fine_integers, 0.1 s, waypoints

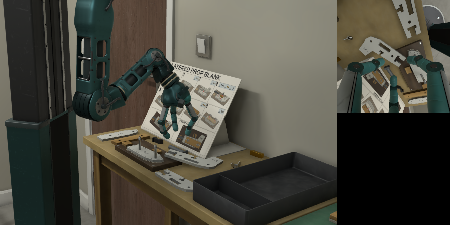R 250 201 121, 5 7 -100, -100 6 -5, 56, tips 0 -34 152, 37 22 153, -28 16 152. Base. Camera 640 -1246 607, -27 92 -27, 96 28 1
25013,20060,12057,-20944,22241,268,5611,0,-3350,15228,3749,2164,15264,-2796,1614,15220,0,0,0

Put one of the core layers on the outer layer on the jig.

25353,20272,12524,-21311,21984,466,6959,0,-4405,15220,3851,2231,15208,-3837,2215,15214,-113,0,4
